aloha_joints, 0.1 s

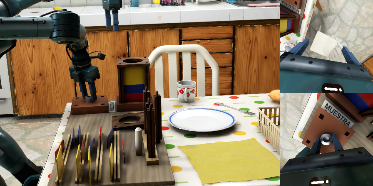R joints 90 1 -109 94 -100 64 48, 392 94 59, 12 13 -98, 74 -67 0, 37. L joints 111 60 -99 86 -80 100 -138, 486 371 279, 1 0 -100, -26 97 0, 110. Torso joints 345. Base. Camera 515 -1469 532, 4 96 -29, 100 -5 -3
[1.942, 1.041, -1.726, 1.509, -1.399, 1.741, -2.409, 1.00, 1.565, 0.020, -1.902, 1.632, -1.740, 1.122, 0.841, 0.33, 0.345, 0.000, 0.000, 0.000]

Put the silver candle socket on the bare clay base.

[1.942, 1.041, -1.726, 1.509, -1.399, 1.741, -2.409, 1.00, 1.566, 0.023, -1.903, 1.637, -1.742, 1.122, 0.842, 0.44, 0.345, 0.000, 0.000, 0.000]
